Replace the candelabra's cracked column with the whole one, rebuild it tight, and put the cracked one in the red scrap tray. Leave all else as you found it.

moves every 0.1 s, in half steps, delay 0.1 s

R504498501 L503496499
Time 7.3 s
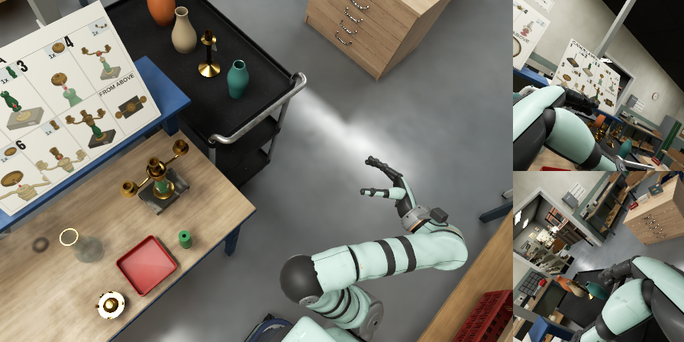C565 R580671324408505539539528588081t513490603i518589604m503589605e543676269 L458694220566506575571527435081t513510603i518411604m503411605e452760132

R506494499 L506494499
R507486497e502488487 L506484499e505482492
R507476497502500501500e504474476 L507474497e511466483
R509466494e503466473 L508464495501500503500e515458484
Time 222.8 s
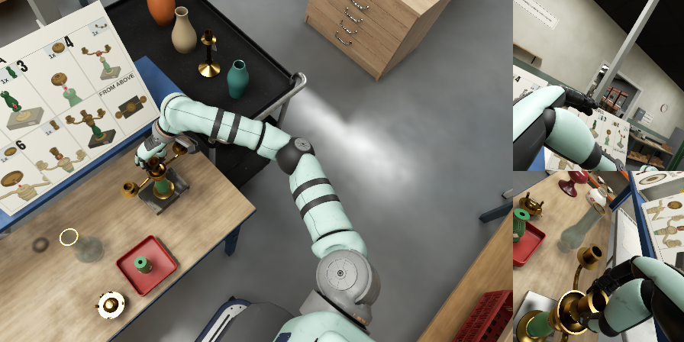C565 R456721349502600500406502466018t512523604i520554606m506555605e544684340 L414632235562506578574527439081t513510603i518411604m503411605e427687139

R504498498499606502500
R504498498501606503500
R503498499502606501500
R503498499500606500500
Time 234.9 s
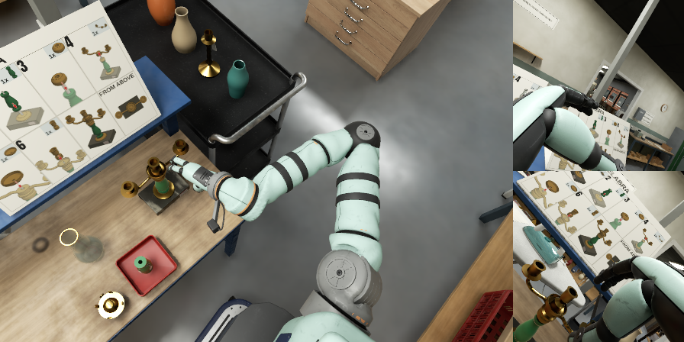C565 R479700331464589528428455553064t512501605i520578606m506577605e577667343 L414632235562506578574527439081t513510603i518411604m503411605e427687139

R502496501
hold
R502498501
hold
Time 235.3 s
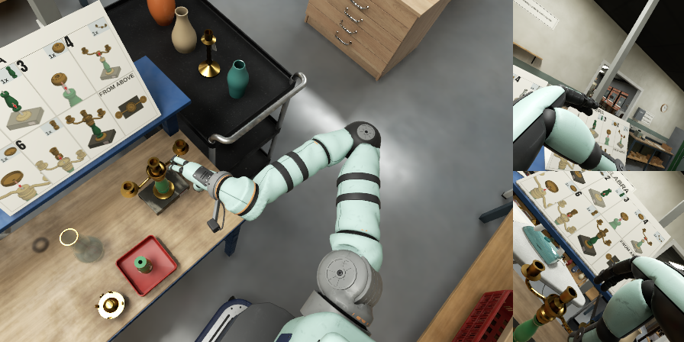C565 R479700332464589528428455553064t512501605i520578606m506577605e577667343 L414632235562506578574527439081t513510603i518411604m503411605e427687139

hold
hold
hold
hold
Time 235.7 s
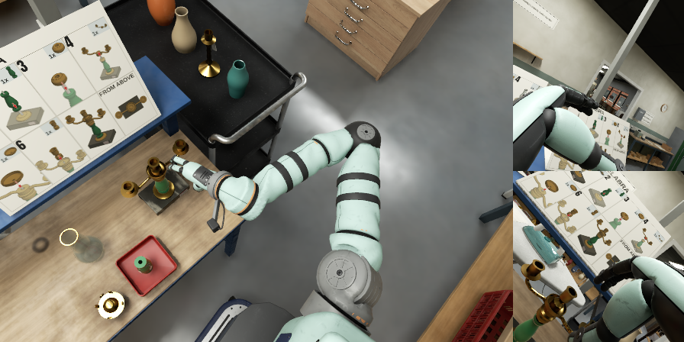C565 R479700332464589528428455553064t512501605i520578606m506577605e577667343 L414632235562506578574527439081t513510603i518411604m503411605e427687139

hold
hold
hold
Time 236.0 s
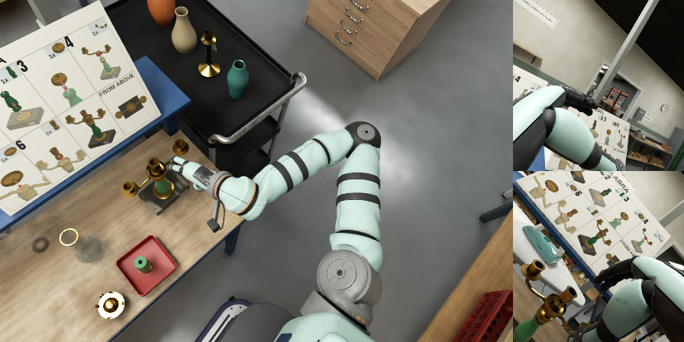C565 R479700332464589528428455553064t512501605i520578606m506577605e577667343 L414632235562506578574527439081t513510603i518411604m503411605e427687139

hold
hold
hold
hold
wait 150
done
